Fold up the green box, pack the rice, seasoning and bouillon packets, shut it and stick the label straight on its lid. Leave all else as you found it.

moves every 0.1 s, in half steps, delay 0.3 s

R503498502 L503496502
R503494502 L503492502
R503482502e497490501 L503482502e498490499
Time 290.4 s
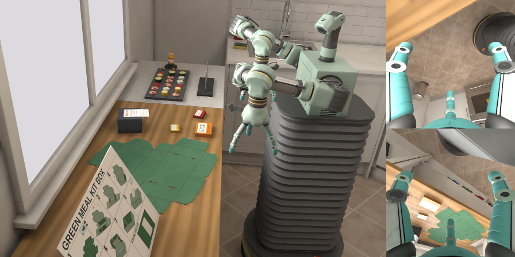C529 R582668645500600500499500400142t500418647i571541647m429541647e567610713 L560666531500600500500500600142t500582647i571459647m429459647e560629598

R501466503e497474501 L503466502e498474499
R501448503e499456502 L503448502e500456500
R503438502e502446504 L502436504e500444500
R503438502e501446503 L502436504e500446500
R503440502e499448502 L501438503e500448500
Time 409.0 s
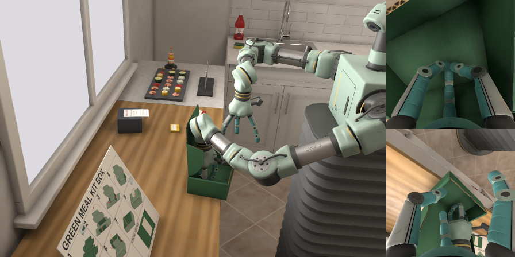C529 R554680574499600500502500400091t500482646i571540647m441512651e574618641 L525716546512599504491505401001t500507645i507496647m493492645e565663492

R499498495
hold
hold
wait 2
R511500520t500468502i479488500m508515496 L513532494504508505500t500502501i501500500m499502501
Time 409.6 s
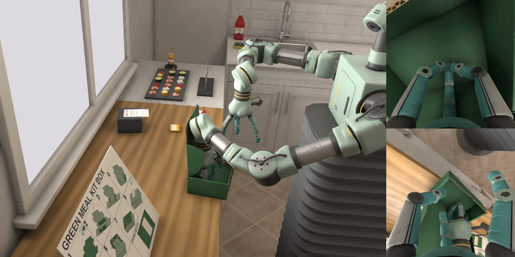C529 R554680574499600500502500400091t500482646i571540647m441512651e574618641 L525716546512599504491505401001t500507645i507496647m493492645e565663492

R522502541t500457501i485492500m503518496 L515526495509516517500t500499500i499500500m501500500
R533504559500502500500i489494499m500515496 L514520496515522525500t500502500i501499500m499499500
R534506561t500479498m497509498 L511512497516522528500t500503500i503499500m497498500e535550456
R534506561 L509494496514516527500t500505500i505498501m496497500e530540460
R534506561500502500500 L511470497512510523500t500511502i511494502m492496501
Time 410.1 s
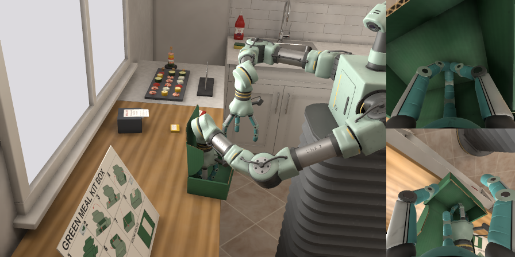C529 R555680577499600500502500400094t500457649i556532648m448523649e576618644 L525716546508599506487507401001t500507645i507496646m493493645e566665489

R535504560 L524432495509510519500t500521502i521489502m485493501
R537502559500502500500 L541400494508516514500t500525501i522487500m479491501
R537502559500502500500 L561394494503522515500t500517501i515491500m485494501
R533504559 L575410498496526514500i507496500m491497500
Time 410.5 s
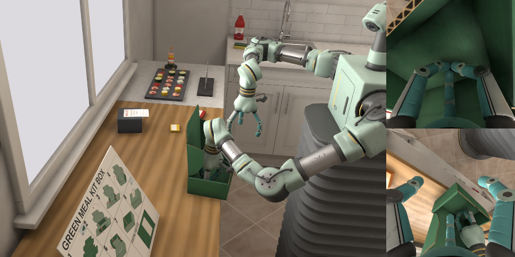C529 R561682587499600500501500400111t500437647i555532647m445532647e583619654 L526715546493599515475513404010t500512645i510494646m489490646e571671481

R512512558503504499500 L590436504489530519500i502499500
R489518558 L596460505483532520500e481470496
R471522557501504498500 L596488505479534520500e489484507
R466522554500504500500 L590508504477534519500
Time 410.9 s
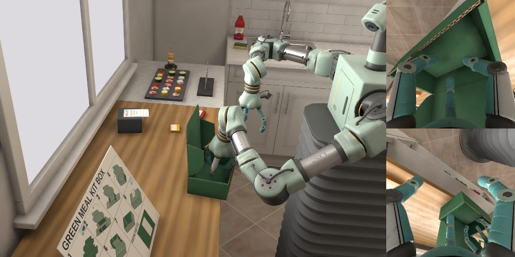C529 R567682598499600499499499400112t500436647i555532647m445532647e593619664 L534699545485597519464512408053t500535647i530483647m471483647e568666473

R466522554 L586520504478536517500
R467520553 L580526502479534516500
R469522554500502500500 L557542501487524511500e516532516
R467520553500504500500 L533560499e537562508
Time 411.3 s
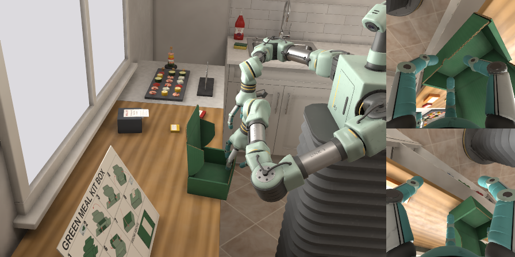C529 R564686608500600500497500400112t500436647i555532647m445532647e599622669 L550695546476596512446497416054t500535647i530483647m470483646e565661473

R469522554 L516576496e558586497
R467520553502504501500 L505576496e559580495
R469522554 L488552500500500500500e542554499
R469522554501504503500 L469526505e522528506
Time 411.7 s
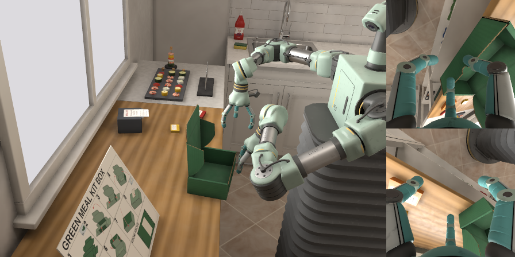C529 R558690618500600500496500400112t500436647i555532647m445532647e604625671 L561702546470595507434485427054t500535647i530482647m470483646e567665476

R470526552 L449504512499498502500e504506516
R471530550 L439498518500494500500
R471536546500502500500 L432496521500492500500
R476540541 L428496520502490501500
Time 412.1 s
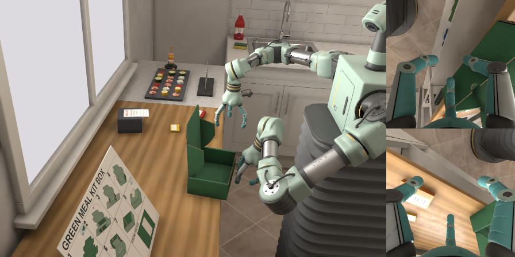C529 R552694628500600500494500400112t500436647i555532647m445532647e606627673 L559712547470595507434485427054t500535647i530482647m470483646e575676475

R485530526502502501500 L427498518502490501500
L427496518502490501500
L428496516500492500500
L428494516501492503500e487488541
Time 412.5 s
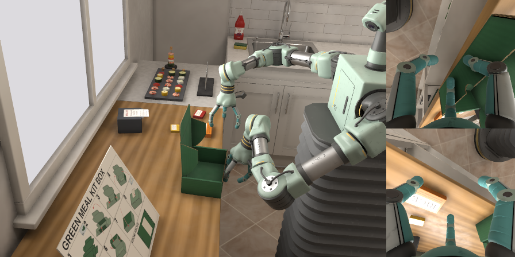C529 R547701637500600499492499400112t500436647i555532647m445532647e607630672 L547713550470595505437484424054t500535647i530482647m470482646e573674480

L428496516501492503500
L429498514502490501500
L438498510500492500500
L454494508500494500500
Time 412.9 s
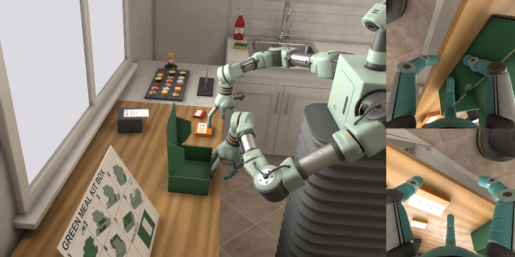C529 R546703638499600500492500400112t500436647i555532647m445532647e607631672 L534713554470595504441484421054t500535647i530482647m470482646e571672485

L494484503
R502496497 L527468493502498501500
L545454459507494495500
L542446425513486489500
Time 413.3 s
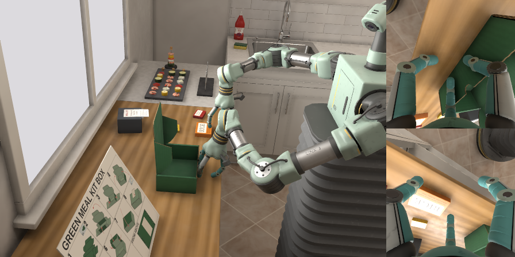C529 R546703638499600500492500400112t500436647i555532647m445532647e607631672 L523713556470595502445485418054t500535647i530482647m470482646e569669491

L533442399516482484500
L531440391518482481500
L530442390518482481500e505470385
L530442390518480481500e512468384
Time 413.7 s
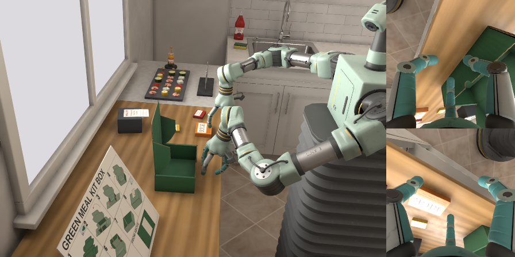C529 R546703638499600500492500400112t500436647i555532647m445532647e607631672 L528707552472596505447489416054t500535647i530482647m470483646e568668485

L530442393518480481500e518466386
L528442393521480480500e524464387
L511450393522480478500e532470398
L494460395523478476500e536476410
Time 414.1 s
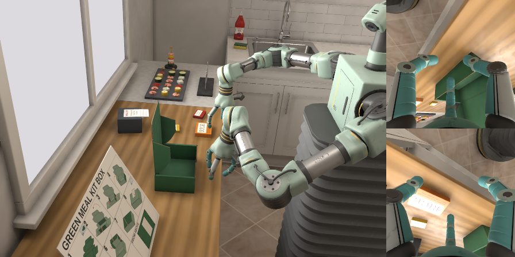C529 R546703638499600500492500400112t500436647i555532647m445532647e607631672 L532697533481597513457503410054t500535647i530482647m470483646e568663464

L480468396524476475500e538482423
L477470396526476476500
L476470398526476476500
L478472404525478477500
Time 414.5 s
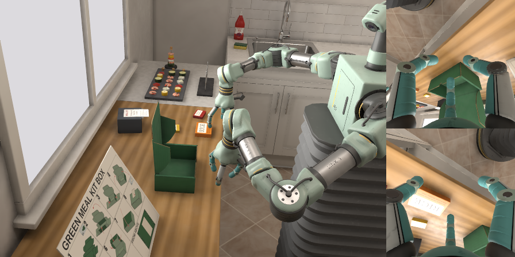C529 R546703638499600500492500400112t500436647i555532647m445532647e607631672 L535688515491597523470520407054t500535647i530482647m470483646e573657445

L485480431516484484500
hold
hold
hold
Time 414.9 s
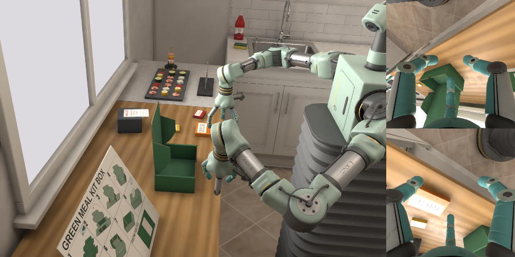C529 R546703638499600500492500400112t500436647i555532647m445532647e607631672 L530683498501593537487537408054t500535647i530482647m470483646e580653433

hold
hold
R503496499 L505498499
hold
